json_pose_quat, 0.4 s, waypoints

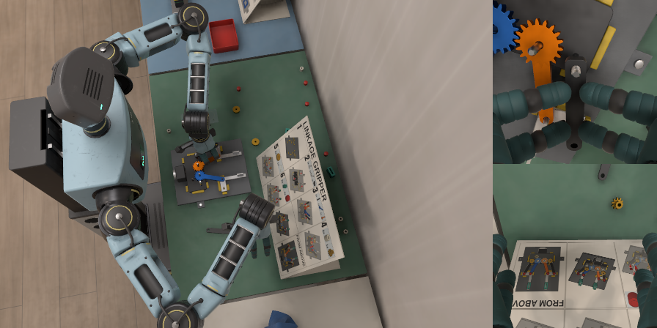R 403 -274 180, 0 0 -100, 0 100 0, 112, tips 19 -66 131, 19 66 131, -19 66 131, -19 -66 131. L 288 61 40, 0 0 -100, -35 94 0, 5, tips 19 11 108, 19 -10 108, -19 -11 108, -19 11 108. Base. Camera 346 -531 1371, 5 36 -93, 98 -18 -2
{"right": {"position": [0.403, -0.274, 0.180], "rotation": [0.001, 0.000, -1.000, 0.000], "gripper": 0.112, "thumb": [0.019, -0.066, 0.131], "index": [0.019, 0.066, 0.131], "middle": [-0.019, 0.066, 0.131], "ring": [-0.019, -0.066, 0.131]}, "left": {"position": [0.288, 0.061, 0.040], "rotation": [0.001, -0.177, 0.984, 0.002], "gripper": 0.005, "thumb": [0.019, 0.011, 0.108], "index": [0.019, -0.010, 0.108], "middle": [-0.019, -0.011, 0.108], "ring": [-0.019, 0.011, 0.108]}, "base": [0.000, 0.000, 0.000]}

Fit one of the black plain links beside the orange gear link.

{"left": {"position": [0.288, 0.061, 0.035], "gripper": 0.000, "thumb": [0.019, 0.008, 0.105], "index": [0.019, -0.006, 0.105], "middle": [-0.019, -0.006, 0.105], "ring": [-0.019, 0.006, 0.105]}}
